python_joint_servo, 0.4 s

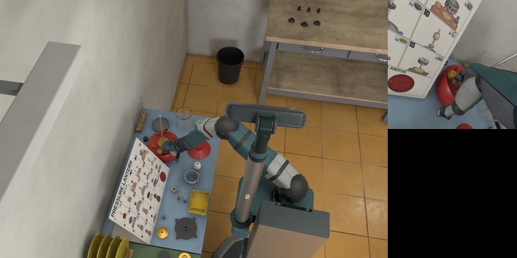R joints -65 62 90 -9 0, 318 577 90, 0 1 -100, 43 90 0, 48, tips 15 3 124, 14 88 125, 6 43 74. Torso joints 785. Base. Camera -653 230 1763, 57 13 -81, 21 -98 0
arm.servo_j([-1.126, 1.087, 1.566, -0.163, 0.003])
arm.gripper.move(0.048)
arm.move_thumb(0.015, 0.003, 0.124)
arm.move_index(0.014, 0.088, 0.125)
arm.move_middle(0.006, 0.043, 0.074)
torso.move(0.785)
base.move(0.000, 0.000, 0.000)

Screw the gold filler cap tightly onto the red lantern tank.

arm.servo_j([-1.156, 1.089, 1.562, -0.154, -0.001])
arm.gripper.move(0.047)
arm.move_index(0.016, 0.088, 0.126)
arm.move_middle(0.007, 0.044, 0.074)
